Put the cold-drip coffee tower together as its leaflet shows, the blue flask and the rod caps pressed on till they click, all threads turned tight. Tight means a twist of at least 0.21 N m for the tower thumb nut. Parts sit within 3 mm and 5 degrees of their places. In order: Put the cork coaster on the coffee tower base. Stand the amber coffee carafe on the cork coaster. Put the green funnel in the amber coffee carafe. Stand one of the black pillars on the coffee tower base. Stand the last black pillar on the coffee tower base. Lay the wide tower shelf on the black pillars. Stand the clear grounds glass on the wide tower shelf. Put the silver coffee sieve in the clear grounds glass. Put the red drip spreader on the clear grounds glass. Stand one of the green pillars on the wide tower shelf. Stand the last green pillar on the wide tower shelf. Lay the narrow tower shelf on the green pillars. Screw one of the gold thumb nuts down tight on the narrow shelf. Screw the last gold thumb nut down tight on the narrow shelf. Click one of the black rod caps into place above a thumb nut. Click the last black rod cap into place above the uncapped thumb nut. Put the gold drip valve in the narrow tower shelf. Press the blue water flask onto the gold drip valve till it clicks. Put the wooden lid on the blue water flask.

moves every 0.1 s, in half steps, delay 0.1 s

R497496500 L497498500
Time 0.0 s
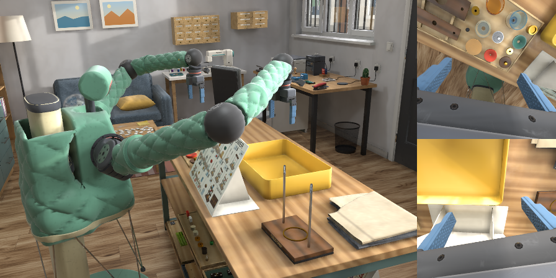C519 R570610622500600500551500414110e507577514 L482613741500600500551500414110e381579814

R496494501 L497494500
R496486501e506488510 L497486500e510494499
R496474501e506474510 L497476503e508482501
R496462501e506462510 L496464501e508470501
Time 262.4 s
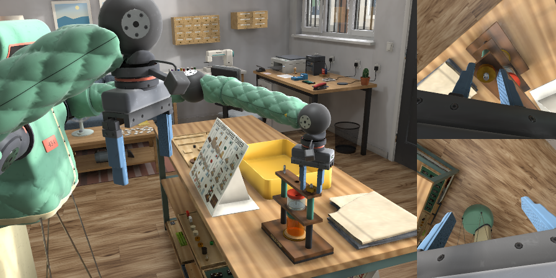C519 R473559392500600500455500411110e363560365 L571631509500600500410500544038e482565601

hold
L497498503500500500482
hold
hold
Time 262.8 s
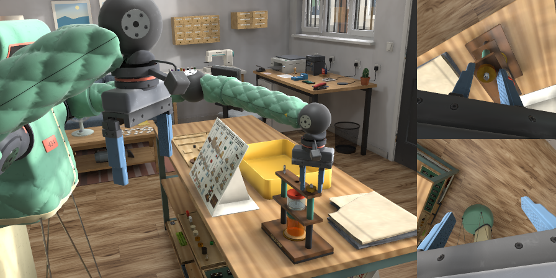C519 R473559392500600500455500411110e363560365 L571631508500600500408499540035e482565600

hold
L497496503499508498500
L497496503499544498500
L497496503500582500490
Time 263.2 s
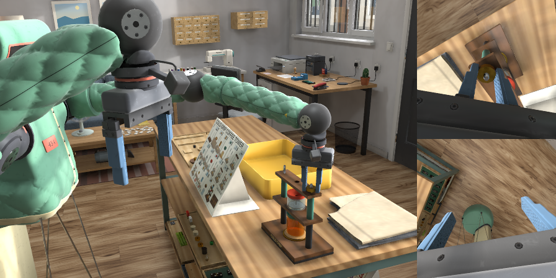C519 R473559392500600500455500411110e363560365 L571631508500600500411500546027e482566601

L497496503500600500500
L497496503499606498500
L497496503499606498500
L497496503500606500500
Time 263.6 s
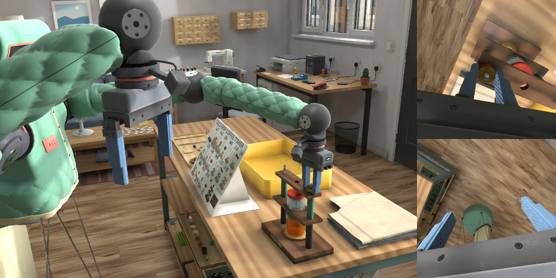C519 R473559392500600500455500411110e363560365 L571631509500600500466500594027e483567601

L498496501500606500500
L498496501500604500500
L498496501500604500500
L498496501500604500500
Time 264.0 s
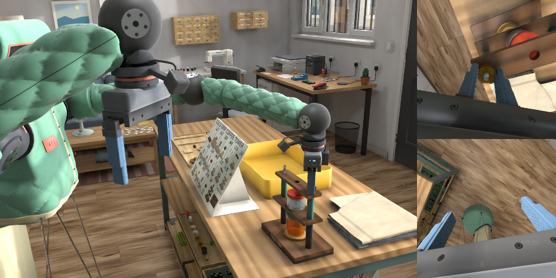C519 R473559392500600500455500411110e363560365 L571631509500600500542500591027e483569602

L498496501498606501500
L497496500498604501500
L497496500497604500500
L497496500497606500500
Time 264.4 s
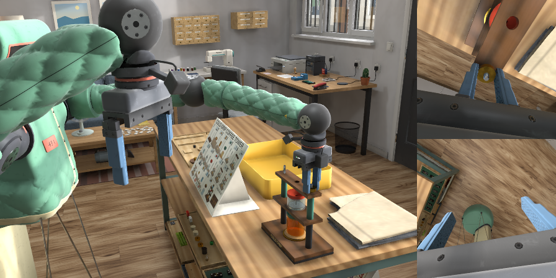C519 R473559392500600500455500411110e363560365 L571631509500600501594500534027e483570602

L497496500498606501500
L496496501498604501500
L494496500498606501500e496512467
L496496501498604501500
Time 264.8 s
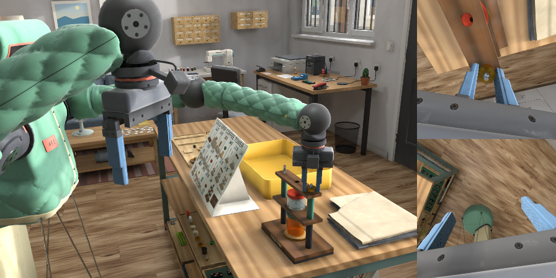C519 R473559392500600500455500411110e363560365 L571631509500600500591500458027e483571602

L494496500498604501500
L494496500498606501500
L494496500498606501500
L496496501500606500500
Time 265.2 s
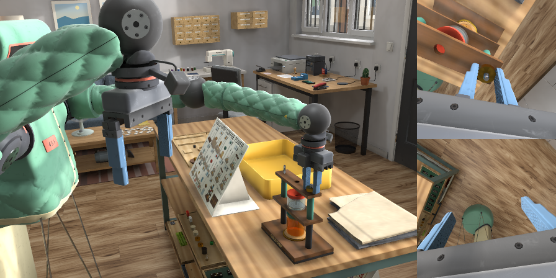C519 R473559392500600500455500411110e363560365 L571631509500600500535500406027e483572602

L494496502501606502500
L494496502501600502500
L494496502500562500500
L494496502500522500500
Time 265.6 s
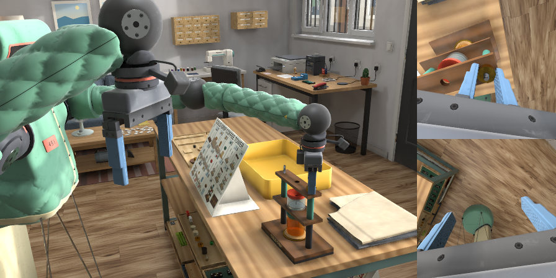C519 R473559392500600500455500411110e363560365 L571631509500600500464500407027e483573602

hold
hold
L494496502501500502511
hold
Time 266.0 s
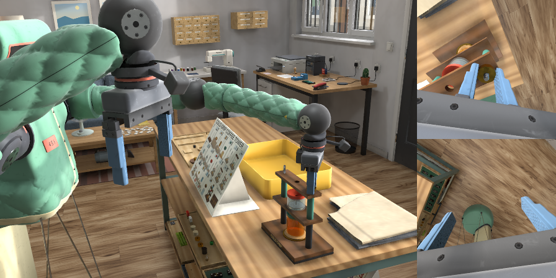C519 R473559392500600500455500411110e363560365 L571631509500600500460500409031e483573602

hold
hold
L498498501499476498500
L498498501499434498500
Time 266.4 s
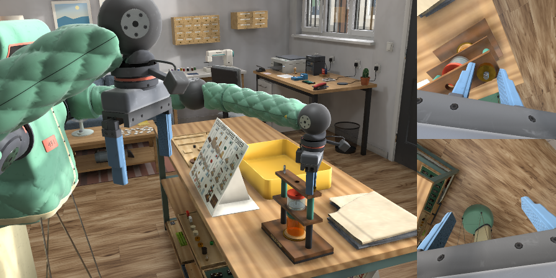C519 R473559392500600500455500411110e363560365 L571631508500600500466500406038e483573602

L497496503500404500500
L495496504500396500500
L495496504500396500500
L498496504500396500500
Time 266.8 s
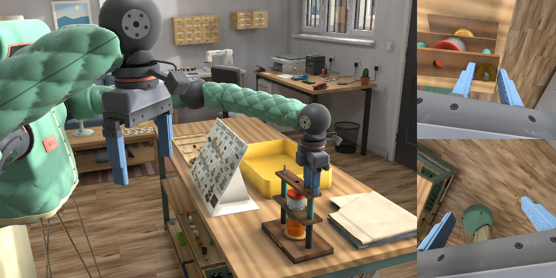C519 R473559392500600500455500411110e363560365 L571631509500600500539500408038e483572602

L497496503500396500500
L497496503499396498500
L497496503499394498500
L497496503500398500500e494504465
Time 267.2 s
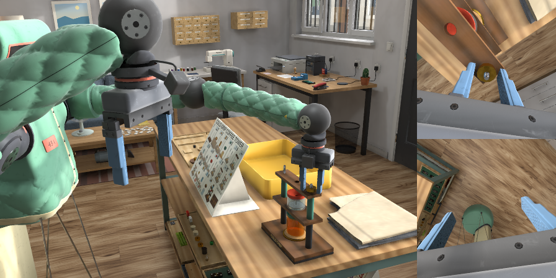C519 R473559392500600500455500411110e363560365 L571631509500600500593500462038e483572602

L496496501500396500500
L497494503500396500500
L497496503500394500500
L497498503500398500500
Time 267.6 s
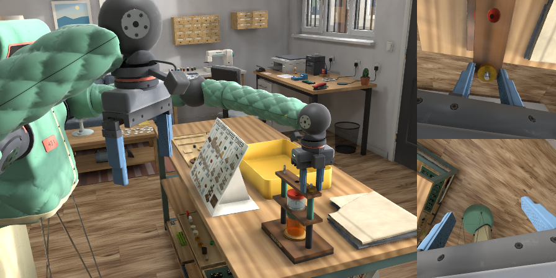C519 R473559392500600500455500411110e363560365 L571631508500600500592500538038e483570602

L497498503499394498500
L498496504499394498500
L498496504500394500500
L497496503500396500500
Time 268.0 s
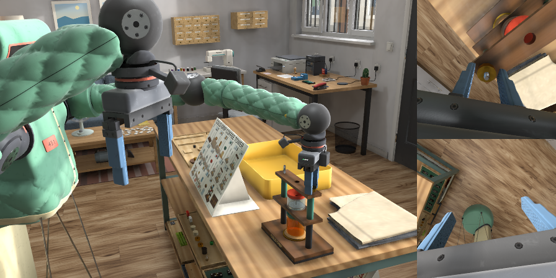C519 R473559392500600500455500411110e363560365 L571631509500600499538500592038e483569602

L496496501500396500500
L497496503500396500500
L497496503500394500500e495502463
L497496503500396500500
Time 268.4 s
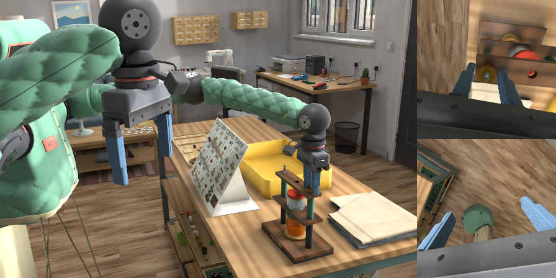C519 R473559392500600500455500411110e363560365 L571631508500600500461500592038e483567601

L497496503500396500500
L495498504500396500500
L497496503500420500500
L497496503500462500500
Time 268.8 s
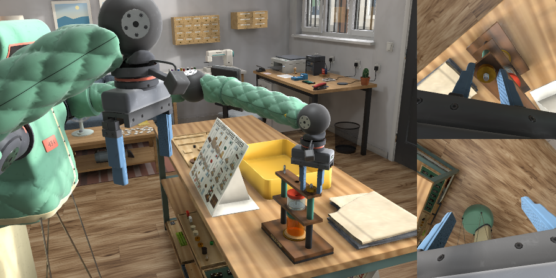C519 R473559392500600500455500411110e363560365 L571631508500600500410500544038e482565601

L497496503500490500500
hold
L497496503500500500482
hold
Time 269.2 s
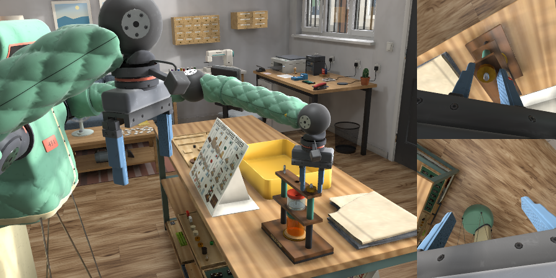C519 R473559392500600500455500411110e363560365 L571631508500600500408500540037e482565601

hold
hold
L498498504500524500500
L497498503500566500500
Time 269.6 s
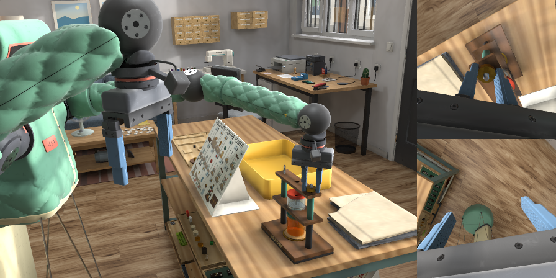C519 R473559392500600500455500411110e363560365 L571631508500600500411500546027e482565601

L497498503500594500490
L497498503500604500500
L497498503500604500500
L497498503500606500500
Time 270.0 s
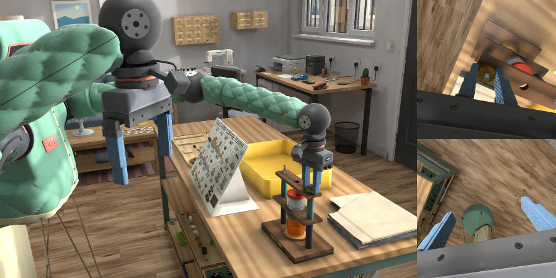C519 R473559392500600500455500411110e363560365 L571631509500600500465500594027e483567601

L497498503500606500500
L498498501500604500500
L498498501500604500500
L498498501500606500500
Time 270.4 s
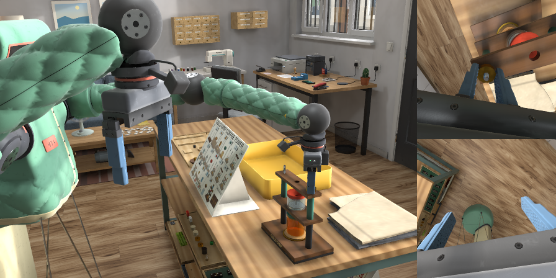C519 R473559392500600500455500411110e363560365 L571631509500600500543500590027e483569602

L498498501500604500500
L498498501500606500500
L497498500500604500500
L497498500500604500500
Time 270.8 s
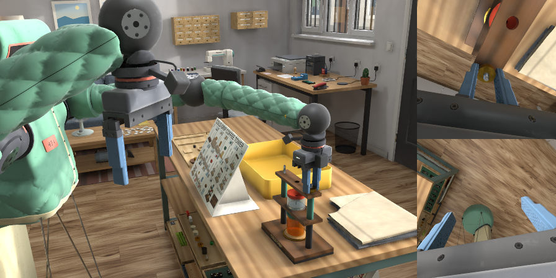C519 R473559392500600500455500411110e363560365 L571631509500600500594500534027e483570602

L497498500500604500500
L497498500498606501500
L497498500498606501500
L494498500500604500500
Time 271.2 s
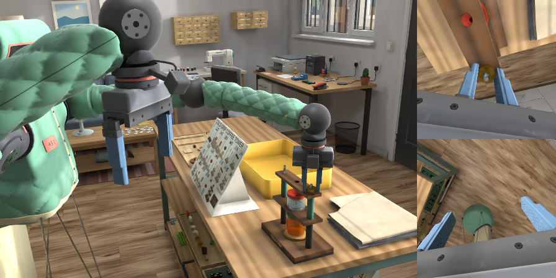C519 R473559392500600500455500411110e363560365 L571631509500600500591500458027e483572602

L494498500500606500500
L494498500500604500500
L494498500500604500500
L494498500500606500500
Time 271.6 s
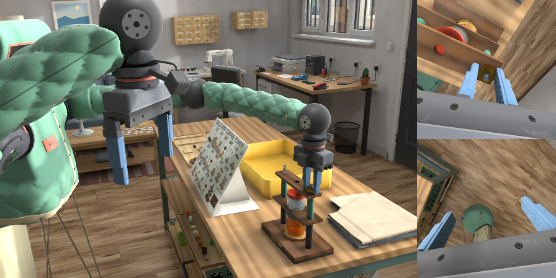C519 R473559392500600500455500411110e363560365 L571631509500600500534500406027e483572602

L493498501501604502500
L494498502501604502500
L494498502500582500500
L494498502500540500500
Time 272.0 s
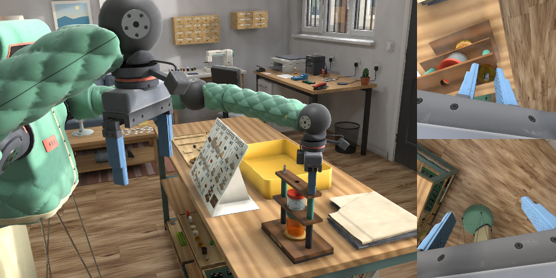C519 R473559392500600500455500411110e363560365 L571631509500600500464500407027e483573602

L494496502501510502500
hold
hold
L494496502500500500511
hold
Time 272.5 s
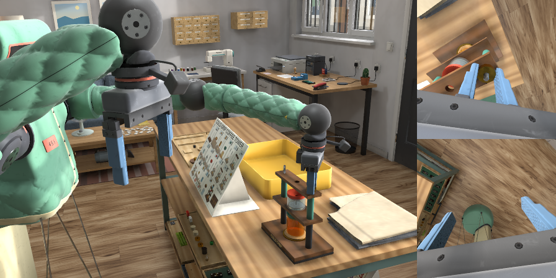C519 R473559392500600500455500411110e363560365 L571631509500600500459500409027e483573602

hold
hold
L497498503500476500500
L497500503500434500500e496506464
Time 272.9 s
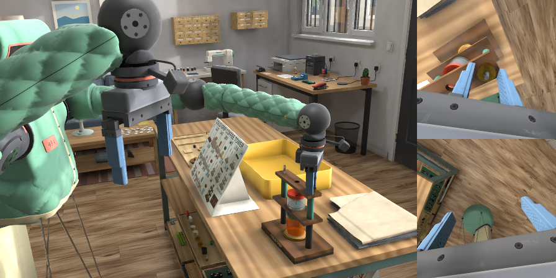C519 R473559392500600500455500411110e363560365 L571631509500600500461500408038e483573602

L497498503500404500500
L497494503500396500500
L497496503500396500500
L497496503500394500500
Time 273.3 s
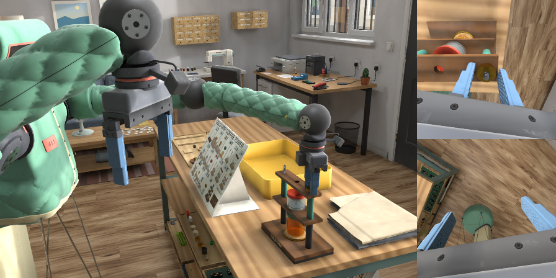C519 R473559392500600500455500411110e363560365 L571631509500600500529501404038e483572602

L497496503500396500500
L497496503499396498500
L497496503499396498500
L497496503500394500500
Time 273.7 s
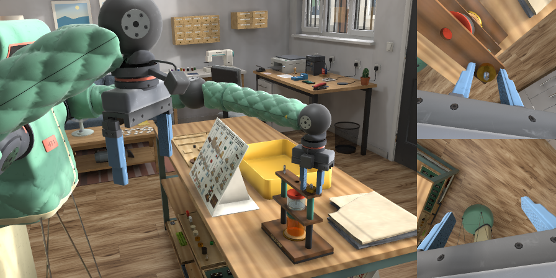C519 R473559392500600500455500411110e363560365 L571632508500600500588500453038e483571602

L497496503500396500500
L497496503500394500500
L498496504500396500500
L497496503500396500500e494502465
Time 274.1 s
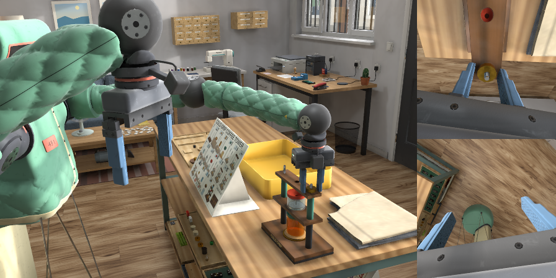C519 R473559392500600500455500411110e363560365 L571631508499600500596501528038e483571602

L497496503499394498500
L497496503500394497500
L495498504500420500500
L496496501500462500500
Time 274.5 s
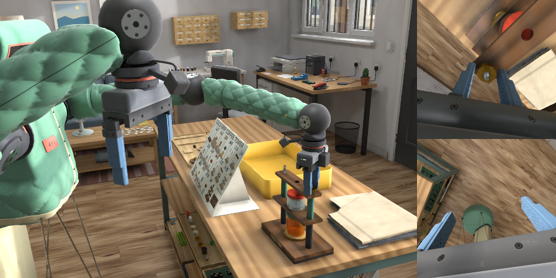C519 R473559392500600500455500411110e363560365 L571632509500600500549500587038e483568602

L497496503500490500500
hold
L498496504500500500482
hold
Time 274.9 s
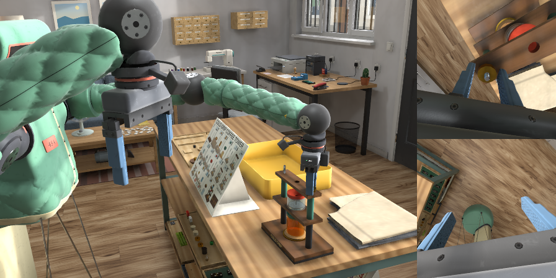C519 R473559392500600500455500411110e363560365 L571631508500600500540500592038e483568602

hold
hold
L496496501500524500500
L496498501500566500500
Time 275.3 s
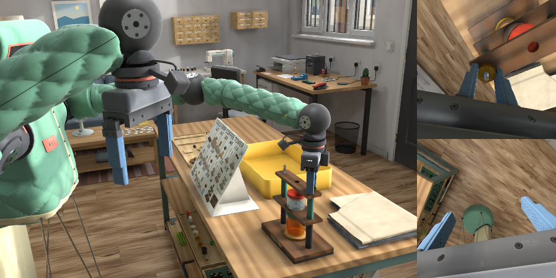C519 R473559392500600500455500411110e363560365 L571631509500600500542500591027e483568602

L496498501500596500490
L496498501500604500500
L497498503500606500500
L497498503500604500500
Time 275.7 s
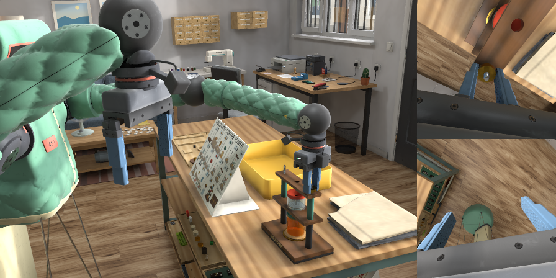C519 R473559392500600500455500411110e363560365 L571631509500600500590500543027e483570602

L496498501500604500500
L496498501500604500500
L496498501500606500500
L496498501500604500500
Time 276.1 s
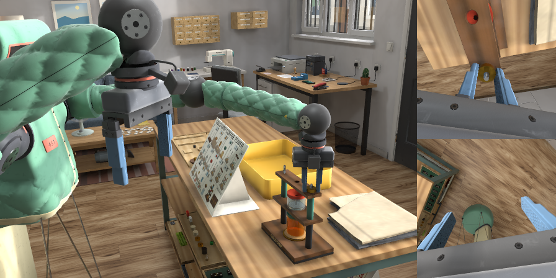C519 R473559392500600500455500411110e363560365 L571631509500600500594500466027e483571602

L496498501500580500500
L496498501500542500500
hold
hold
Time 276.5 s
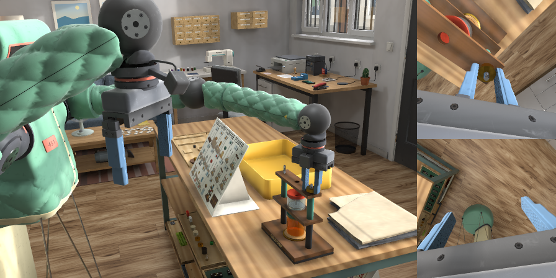C519 R473559392500600500455500411110e363560365 L571632509500600500570500428027e483572602

L497496503498526501500
L497496503498544501500
L497496503500534500500
hold
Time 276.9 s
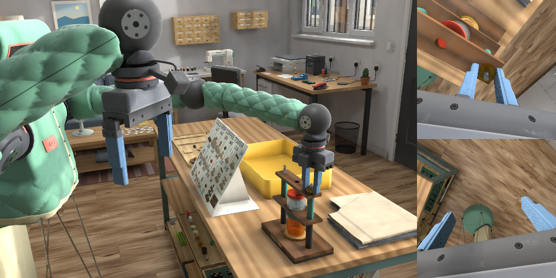C519 R473559392500600500455500411110e363560365 L571632508499600500556500417028e483572602

hold
L497496503500526500500
L497496503500544500500
L497498503499532498500
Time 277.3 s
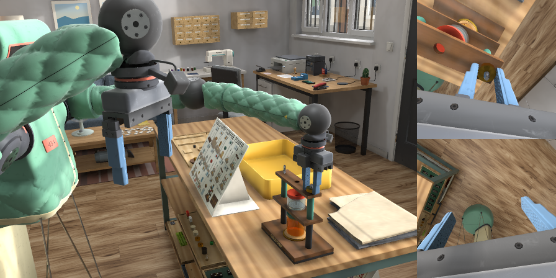C519 R473559392500600500455500411110e363560365 L571631509499600500544501410029e483572601

L497498503499512498500
hold
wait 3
L498498501
L497498500500502500500
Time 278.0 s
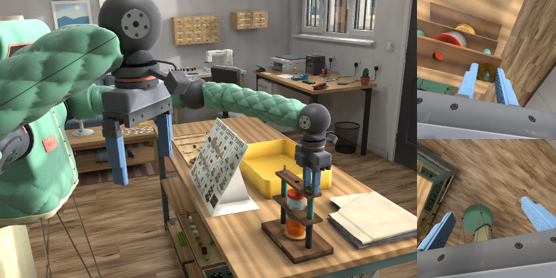C519 R473559392500600500455500411110e363560365 L571632509500600500536500407029e483572602

hold
hold
L498498501500536500500
L498500501500564500500
L497498500500548500500
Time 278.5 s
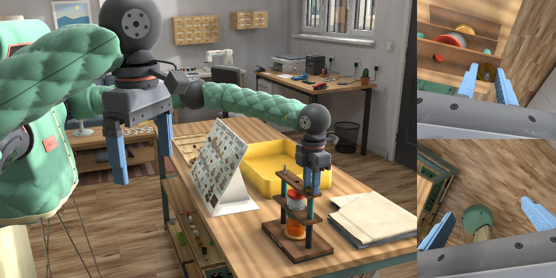C519 R473559392500600500455500411110e363560365 L571632509499600500520501402030e483573601

L496498501
hold
hold
L497498500497534500500
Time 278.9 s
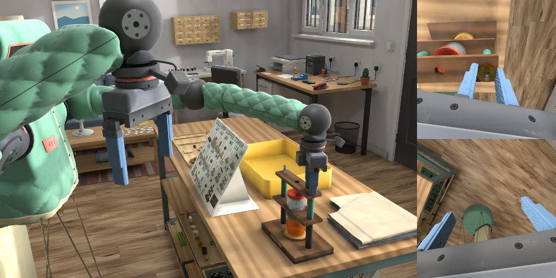C519 R473559392500600500455500411110e363560365 L571632509499600501506501400029e483573601

L497498500497562500500
L497498500499546498500
L497498500500518500500
hold
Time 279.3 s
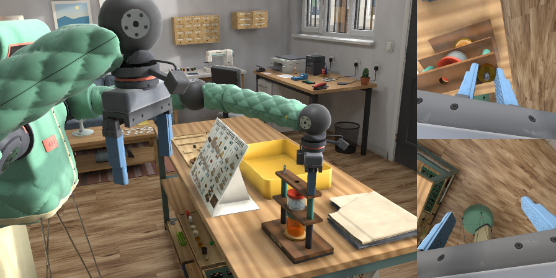C519 R473559392500600500455500411110e363560365 L571632509500600500478500402028e483573601

hold
L497498500499502498511
hold
hold
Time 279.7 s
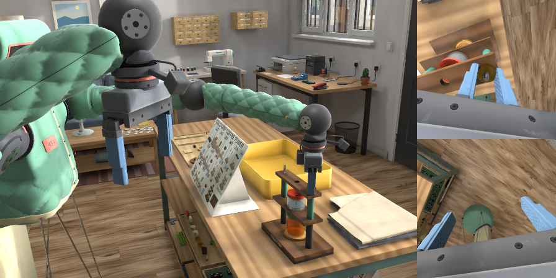C519 R473559392500600500455500411110e363560365 L571632509500600501477500403036e483573601

hold
L495494504500494500500
L495494504500458500500
L495496504500418500500
